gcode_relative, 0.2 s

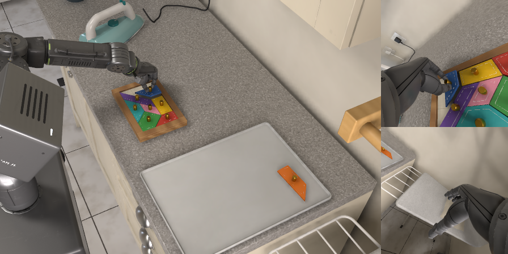R 460 -333 1185, 0 0 -100, 100 0 0, 81, tips 13 -10 103, 18 89 104, 3 90 105, -11 90 102, -24 88 86. L 434 554 963, 1 1 -100, -90 -44 -1, 1, tips 12 -30 104, 13 -51 105, 6 -37 56, -8 -35 50, -18 -34 45. Base. Camera 159 -494 1937, 25 63 -73, 93 -37 0

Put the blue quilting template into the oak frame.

T2 G91 G1 X-0.8 Y0.1 Z-5.7 A0.0 B0.0 C0.0 S0.5
